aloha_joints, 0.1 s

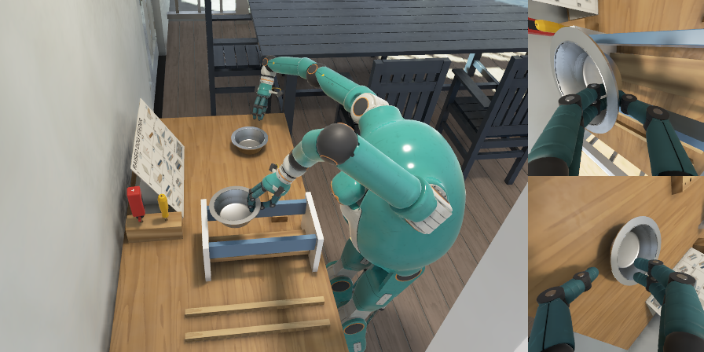R joints 44 83 -73 25 -24 88 58, 341 -673 103, 24 49 -83, 38 74 55, 49, tips 0 -34 145, 12 33 146, -12 33 146. L joints 140 28 -119 118 76 -51 124, 434 -11 232, 55 0 -83, -83 0 -55, 0, tips 0 4 144, 12 -11 147, -12 -11 147. Torso joints 479. Base. Camera 566 958 1283, -11 -72 -68, -99 12 4
[2.444, 0.482, -2.084, 2.068, 1.323, -0.882, 2.156, 0.00, 0.000, 0.004, 0.144, 0.012, -0.011, 0.147, -0.012, -0.011, 0.147, 0.762, 1.450, -1.273, 0.439, -0.424, 1.540, 1.007, 0.39, 0.000, -0.034, 0.145, 0.012, 0.033, 0.146, -0.012, 0.033, 0.146, 0.479, 0.000, 0.000, 0.000]

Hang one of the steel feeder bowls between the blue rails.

[2.433, 0.459, -2.089, 2.064, 1.299, -0.897, 2.190, 0.00, 0.000, -0.027, 0.121, 0.012, 0.019, 0.129, -0.012, 0.019, 0.130, 0.763, 1.447, -1.274, 0.433, -0.425, 1.543, 1.006, 0.39, 0.000, -0.034, 0.145, 0.012, 0.033, 0.146, -0.012, 0.033, 0.146, 0.479, 0.000, 0.000, 0.000]
